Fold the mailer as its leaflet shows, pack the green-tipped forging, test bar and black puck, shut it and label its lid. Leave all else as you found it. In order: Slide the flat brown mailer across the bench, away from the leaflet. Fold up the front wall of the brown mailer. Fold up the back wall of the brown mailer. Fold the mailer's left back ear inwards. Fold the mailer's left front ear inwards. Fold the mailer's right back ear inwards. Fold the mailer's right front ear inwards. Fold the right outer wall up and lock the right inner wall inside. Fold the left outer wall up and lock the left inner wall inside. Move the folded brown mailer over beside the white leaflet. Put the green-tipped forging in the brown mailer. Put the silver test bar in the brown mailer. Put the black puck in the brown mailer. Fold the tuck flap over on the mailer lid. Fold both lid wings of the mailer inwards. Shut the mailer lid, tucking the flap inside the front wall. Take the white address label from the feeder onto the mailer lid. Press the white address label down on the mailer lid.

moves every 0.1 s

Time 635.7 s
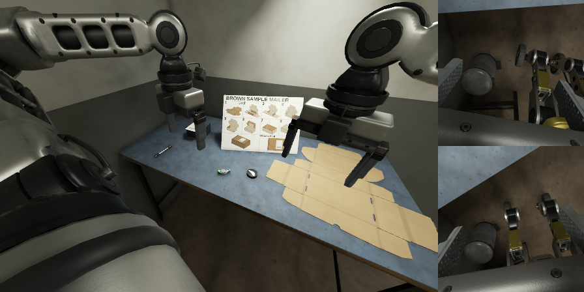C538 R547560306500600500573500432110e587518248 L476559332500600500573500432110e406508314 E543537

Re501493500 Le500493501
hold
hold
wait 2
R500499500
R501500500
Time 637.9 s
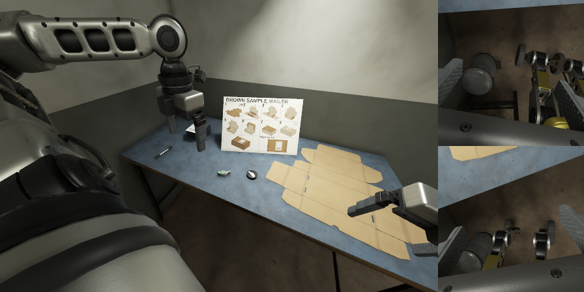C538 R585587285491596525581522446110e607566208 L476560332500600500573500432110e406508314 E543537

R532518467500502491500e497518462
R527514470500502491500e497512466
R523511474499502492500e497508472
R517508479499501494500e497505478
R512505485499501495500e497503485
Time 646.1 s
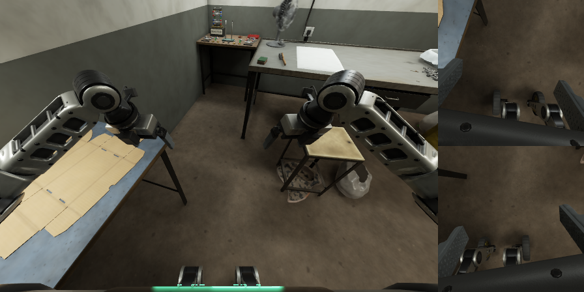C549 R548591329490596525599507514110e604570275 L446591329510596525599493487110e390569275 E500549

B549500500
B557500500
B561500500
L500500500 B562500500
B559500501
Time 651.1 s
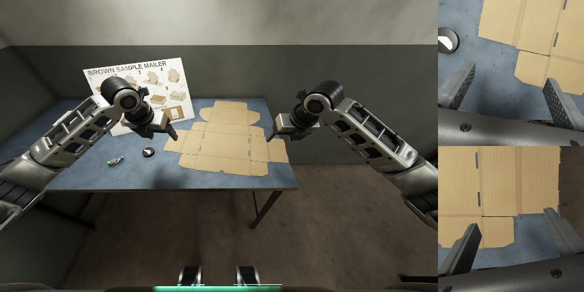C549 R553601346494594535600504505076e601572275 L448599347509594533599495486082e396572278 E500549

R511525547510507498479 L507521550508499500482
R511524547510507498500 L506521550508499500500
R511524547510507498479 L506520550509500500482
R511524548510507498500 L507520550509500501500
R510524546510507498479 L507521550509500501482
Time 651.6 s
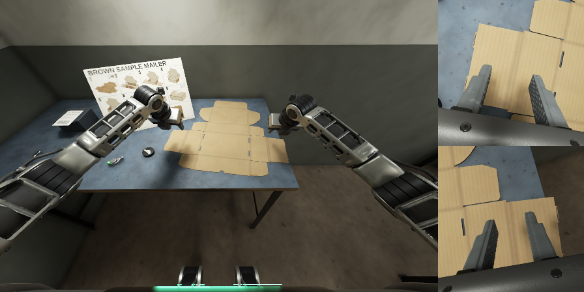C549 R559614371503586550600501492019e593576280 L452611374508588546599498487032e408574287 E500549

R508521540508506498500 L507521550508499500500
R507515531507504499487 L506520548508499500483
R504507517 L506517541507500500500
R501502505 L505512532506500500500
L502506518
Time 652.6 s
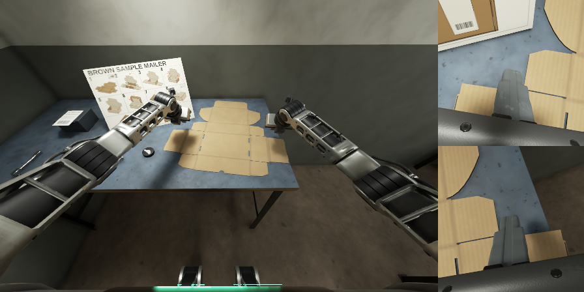C549 R561620382507582557599500488000e585577285 L454620396508582557599500487000e427571297 E500549

hold
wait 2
R501510502500501500500 L501510502
R501520503 L501519504
R500525504 L501524505
R500522503 L500522505
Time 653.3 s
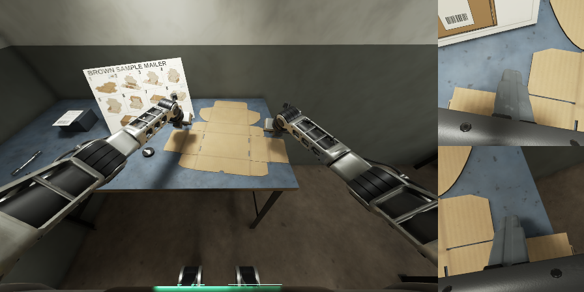C549 R561628383507582557599500487000e583579285 L455628397508582556599500487000e431571297 E500549

R500513501 L500513502
hold
R500500500 L500500500
hold
hold
hold
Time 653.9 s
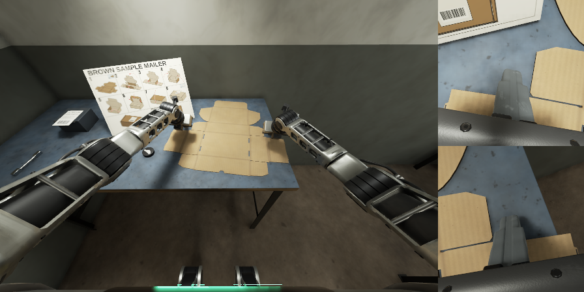C549 R561630384507582557599500487000e582579285 L455630398508582557599500487000e434570298 E500549

R500502500 L500501500
R500504500 L500504500
R500505500 L500505500
R500504500 L500504500
R500504500 L500504500
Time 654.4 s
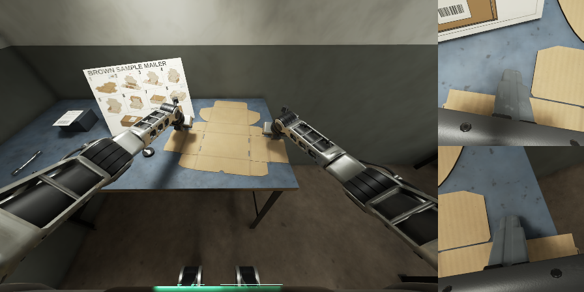C549 R561632384507582557599500487000e581580285 L455631398508582557599500487000e435570298 E500549

R500506500 L500506500
R500501501 L500501501
L500501500
hold
R500501500
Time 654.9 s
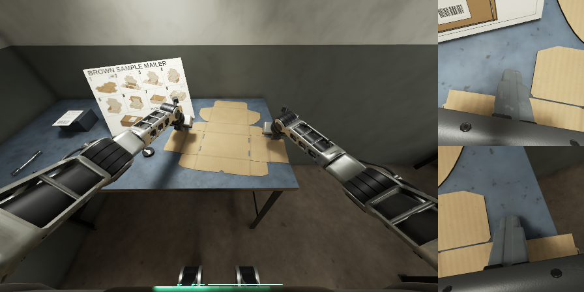C549 R561632384507582557599500487000e581580285 L455631398508582557599500487000e435570298 E500549

L500501500
hold
hold
R499501498 L500501497
R499501494 L499501493
R499501485 L499502486500500500500
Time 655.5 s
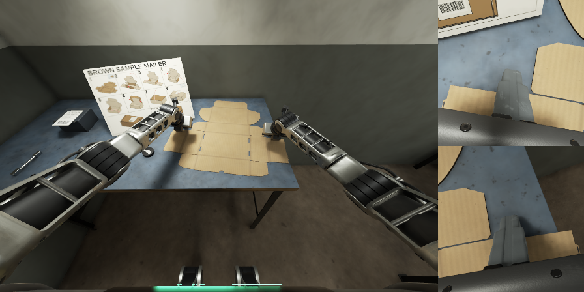C549 R561632382507582557599500487000e582580284 L455631396508582557599500487000e433572297 E500549

R499501477 L499502478
R500501470 L499502469
R500502466 L499503463
R499503467499499500500 L498503461499499500500
R498503471499498500500 L496503462499498500500
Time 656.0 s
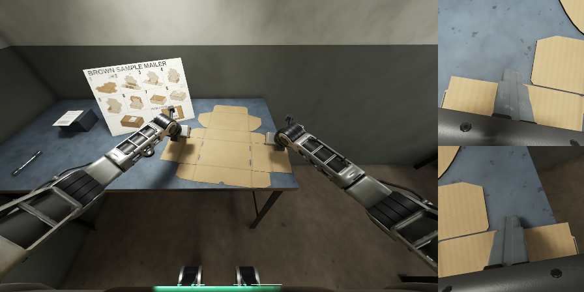C549 R560631367507581558599500488000e591584273 L454631379507581558599500488000e418582285 E500549

R495503478499496500500 L493503463499496500500
R493503483499495500500 L491503463499494500500
R492503487499494500500 L491503467498494500500
R493503489499495500500 L492503472498495500500e484503483
R495502492499496500500 L493503478499496500500
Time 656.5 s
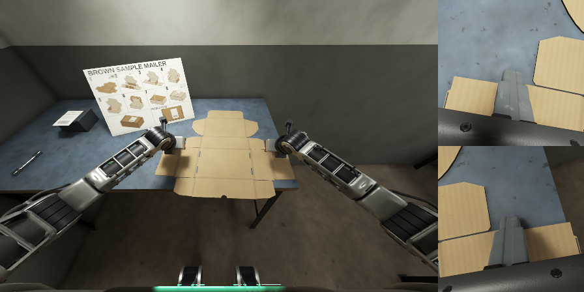C549 R557631360502581558600500497000e595585267 L450631363502581558600500497000e407587273 E500549

R495503493499497500500 L494503482499497501500
R496503495499497500500 L496503485499498501500
R496502495 L497503488499498500500
L498503492
R499502498499499500500
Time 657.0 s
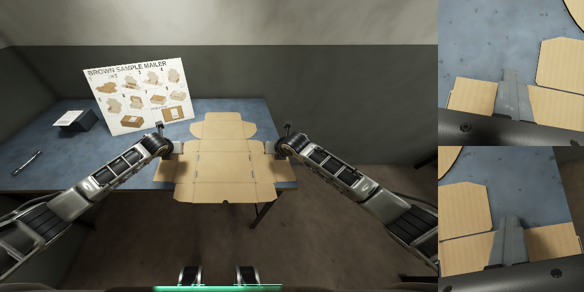C549 R556631358500581558600500500000e596585266 L449631357500581558600500500000e404587268 E500549

L499503498
hold
hold
R499493501499501501500 L500493499499499500500
R497482503498502502500 L501481499498499499500
R493478504495505504500 L506476495498496495500
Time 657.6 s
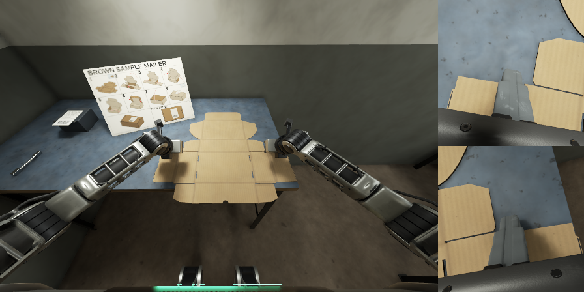C549 R555628358500582557600501499000e596584267 L449627357500582557600499501000e403587269 E500549

R488487501492509508510e491497515 L512483486497491490510
R485495499490512510509 L516490479496488488508
R485498499489513510506 L517495476496488487505
R484499499490512510500 L517498477496488487500
R484500498490512510506 L516499477496488487509
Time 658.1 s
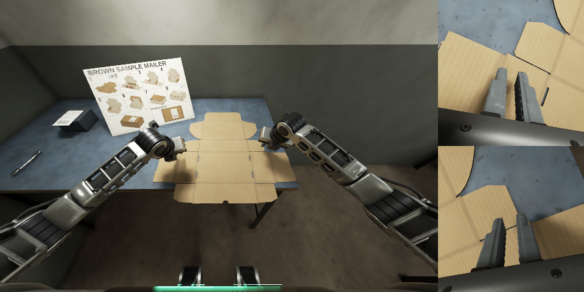C549 R547624358495591542596516477015e589584275 L457622346507585552595479521012e405591265 E500549

R485500498490512510500 L516499476496488487500
R485499498490512510506 L516499476495488486506
R485500498490512510500 L517498477495488486500
R485500499490512510507 L517498477496488487505e506509485
R485500499490512510500 L516498476496488487500
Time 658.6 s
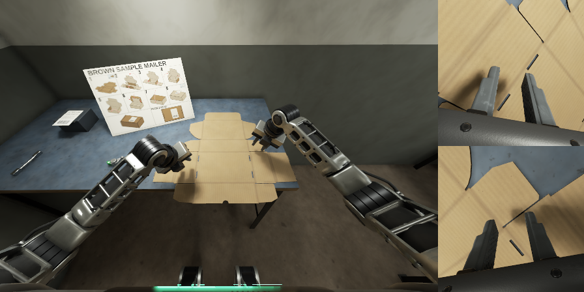C549 R539624357485595526584527452034e581585280 L466621333518586548579459544028e409596256 E500549

R484500498490512510506 L516499476496488487506
R484499498490512510500 L516499476496488487500
R485499498490512510507 L517498477496488487505
R485500499490512510500 L517499476496488487500
R485501498490512510506 L517499476496488487506
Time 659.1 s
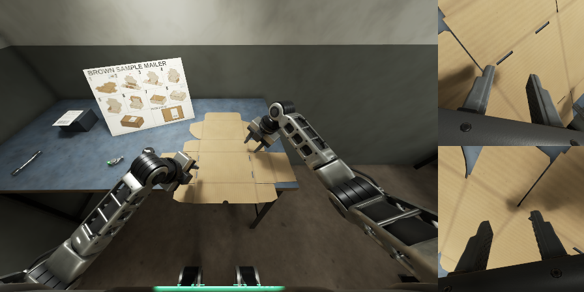C549 R531624356471595513565529430047e573585283 L474620320528584547555446564039e415602244 E500549

R485500498490512510500 L516498476496488487500
R485500498490512510507 L516498477496488487505
R484499498490512510500 L517499477496488487500
R485500498490512510506 L517499476496489487506
R485500498490512510500 L516499476496489487500e511500468
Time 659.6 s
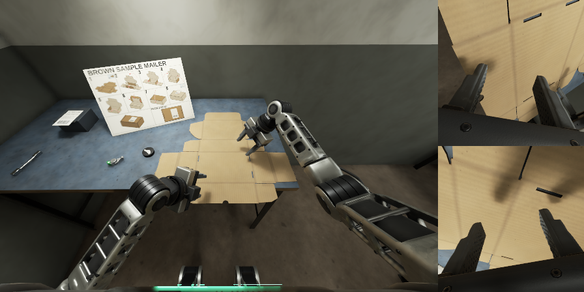C549 R522624355455589504541524412066e567586284 L483619307538579548525441577056e423605228 E500549

R485500498490512510506 L516500477496488487508e512498467
R484500498490512510500 L514512484496490489500e510496469
R485500498490513510507 L511529493497492491500e502495478
R485500499490513510500 L506536501e495497491
R485500499490512510506 L502534505500499498500e494499500
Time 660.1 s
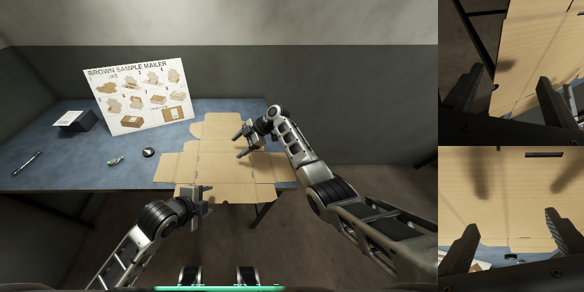C549 R514624354439579500515511402079e562588284 L490629301544575550501444583064e425603215 E500549

R485504499490511510500 L500522506
R487510498491510509505 L499509503500500500500
R491513498495507506500
R497514500
R499514500
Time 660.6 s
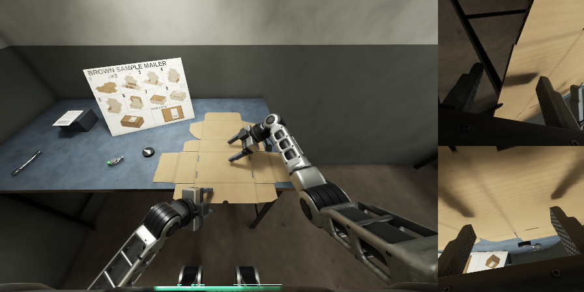C549 R508629353429571500500500400090e558590282 L490635302544574550500444583064e424603216 E500549

R500511500500500500500
R500507500
R501506500
hold
hold
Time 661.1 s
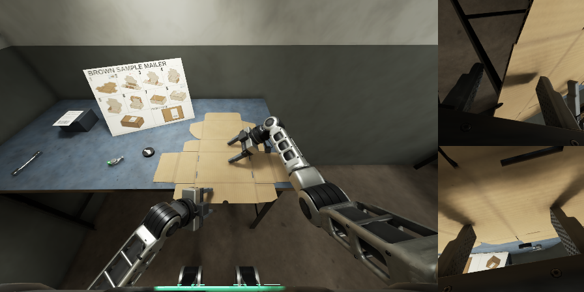C549 R508631354429570500500500400090e558590282 L490635302544574550500444583064e424603216 E500549

L500499507
L500497514
L500492516
L501486514
L501479511
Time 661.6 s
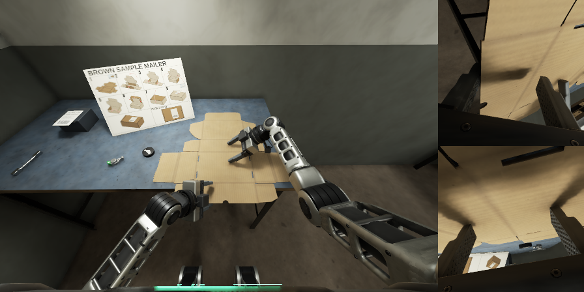C549 R508631354428570501499500400090e558590282 L490631307544575550501444583065e426605222 E500549

L500474512
R501506499 L501474515
L502476517e505503524
L501480520497499500500
L500484522494499500500
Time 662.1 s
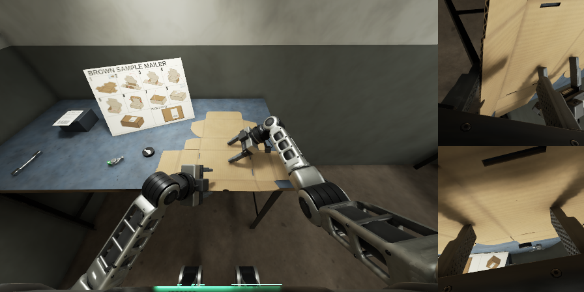C549 R508630354428570500499499400090e558590283 L490619314543576548501446584065e429607233 E500549

L501489523489500499500
L501494523484500499500
L500498523482499500500
L500501524482499500500
L500504526484499500500
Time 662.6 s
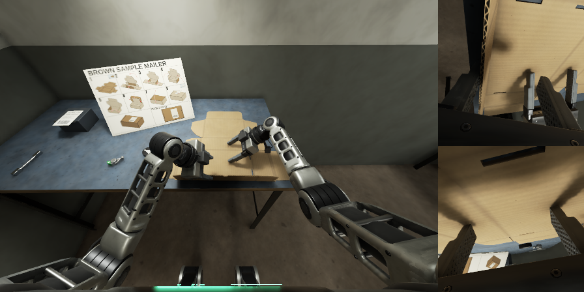C549 R508631354429570501499500400090e558590282 L490617325544586525501472596065e437604256 E500549

L500508527486500500500
L500514526487500500500
L499517524488499500500
L499518519490499501500
R502504499 L499516513493500501500
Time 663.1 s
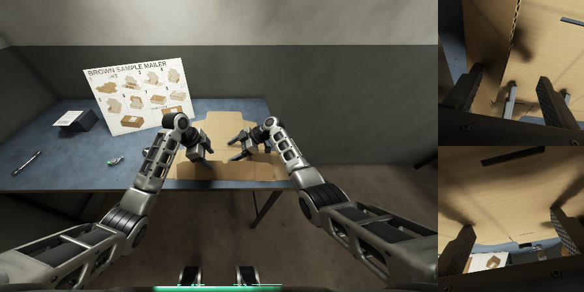C549 R508631354428570501499500400090e558590282 L490622337544590503501496600064e443597272 E500549

R506494499499500499500 L499511507
R512482498498500500500 L499508504500499501500
R520474496495502505500
R527475492490504510496 L499506503
R529479491488504512500
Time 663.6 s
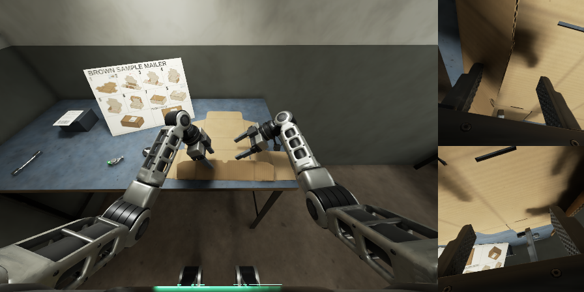C549 R517621351424565497496492400090e563590281 L490623338544590499501501600065e444596274 E500549

R528482491488504513491
R527484490487504513500
R527485490487505512496
R527486490487505512500e518498495
R527487490487504512495e523497494
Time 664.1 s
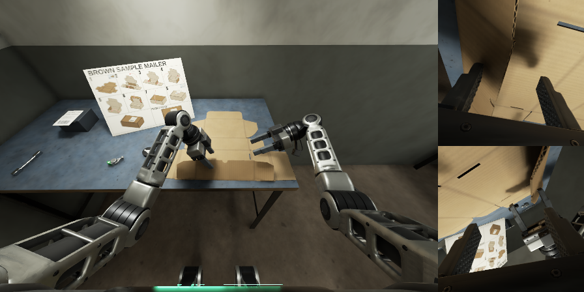C549 R532612345410544492493468406077e571590279 L490624338544590499501501600065e444596274 E500549

R528489490488504512500e525496493
R528491490488504513496e525496492
R528493490488505513500e524495492
R529495490487505512496e519495493
R529497490487504512500e515495494
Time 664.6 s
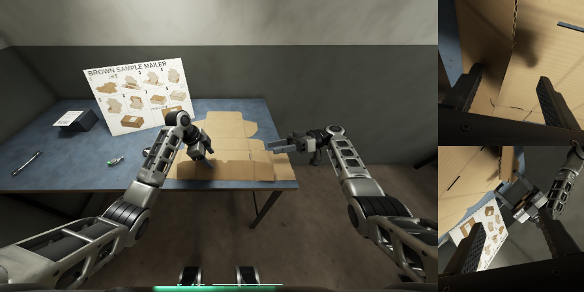C549 R547607340402520493495445417064e583588274 L490624339544590499501501600065e444596274 E500549

R529499491488504512492e514495496
R525500492490504510500e511496497
R519500494492503508500e506497498
R510500497496502505500 L499501499504500500500
L499496494507500500500
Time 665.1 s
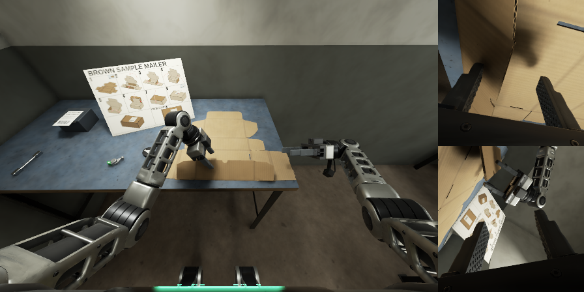C549 R559607336400502497501432427056e588586272 L490623338544590500501499600065e443596273 E500549

L499491489510499500500
L499489484511499501500
L499489481512500501500
L500491480511500500500e488511474
L500497479
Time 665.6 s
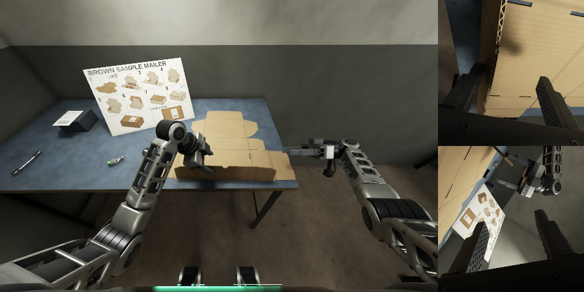C549 R559607335400502497501432427056e588586272 L490618329544588518500480598064e439602261 E500549

L500502478500500500492
L500507478494500500500
L500510480490500500486
L500509483489500500500
L500507486491500500500
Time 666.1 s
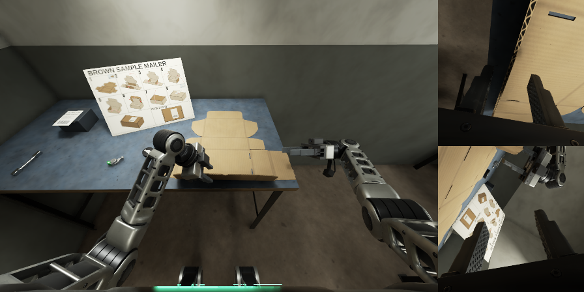C549 R559607335400502497501432427056e588586272 L490621319544590509500490600042e439604255 E500549

L500504492
L500502498
hold
L500500500500501500460
L500500500499500500460
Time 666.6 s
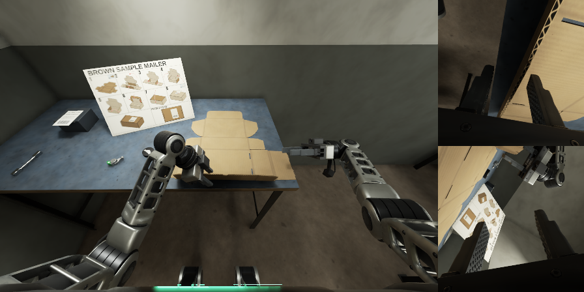C549 R559607335400502497501432427056e588586272 L490622317544590505501494600028e439605255 E500549

L500500500499500500473
L500503498
hold
hold
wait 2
L500503492
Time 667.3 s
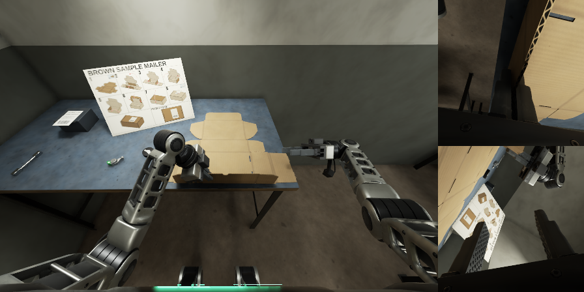C549 R559607335400502497501432427056e588586272 L490621317544590505501494600003e439604255 E500549

L500503484500499500500
L500503476
L501504471
L500507470501501501500
L499512472504502501500
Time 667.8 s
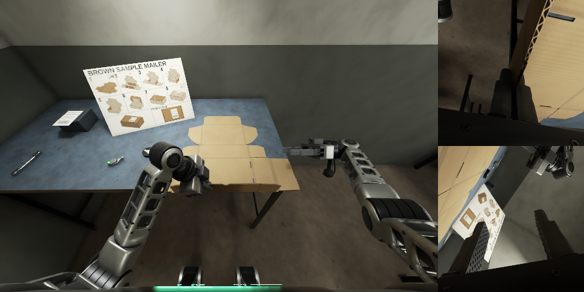C549 R559607335400502497501432427056e588586272 L490621306543590509500491600003e437607245 E500549

L499517476507504501500
L498519485510504503500
L498518493511504504500
L497517498510504505500
L497514504505502505500
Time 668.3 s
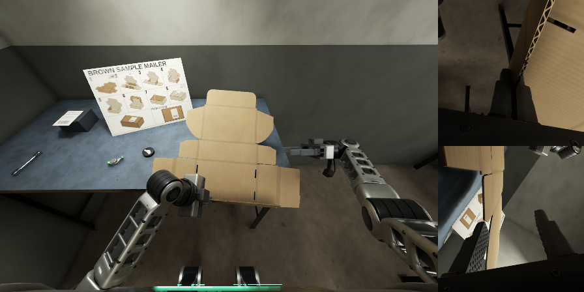C549 R559607336400502497501432427056e588586272 L489629299539589521508473596003e430607231 E500549

L496510507499500505500
L497505507
hold
hold
hold
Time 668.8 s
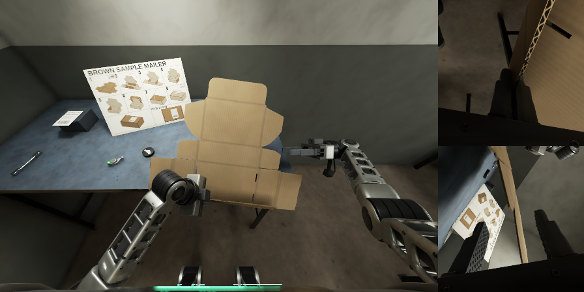C549 R559607335400502497501432427056e588586272 L489632301536591520510475596003e431607234 E500549

R490501499
R480502498500499500500
R473502498
R470501499
R468501499
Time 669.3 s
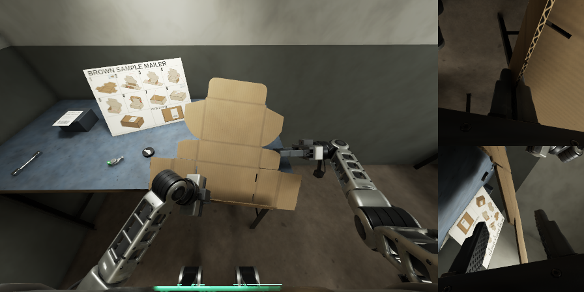C549 R548607335400502496501432427056e584591269 L489632300535591520510475596003e431607234 E500549

R468501499
R472501499
R476500499
R483500500
R489501500
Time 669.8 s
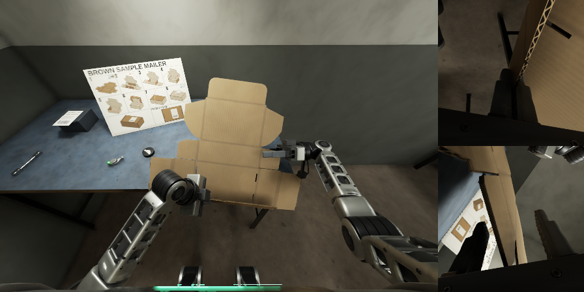C549 R534608334400502496501432427056e579595266 L489632301535591520510475596003e431607234 E500549

R495501500
hold
hold
R500500500500500500460
R500500501500500500460
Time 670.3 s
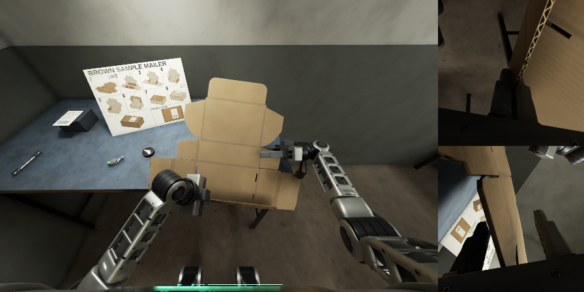C549 R533608334400502496501432427038e578596265 L489632301535591520510475596003e431607234 E500549

R500500501500500500460
R500500500500500500477
hold
hold
hold
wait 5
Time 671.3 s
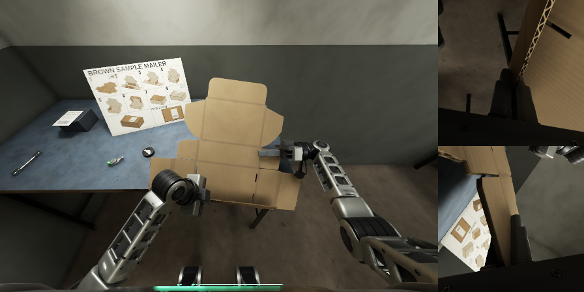C549 R533608334400502496501432427002e578596265 L488632301535591520510475596003e431607234 E500549

R499500503504500499500 L499498501498499500500
R498499505509500497500 L499495500497499499500e500500506
R497499507513500496500 L500491499496498498500
R496500507515500496500 L500489498495498498500
R496502507517499496500 L500488498493498498500
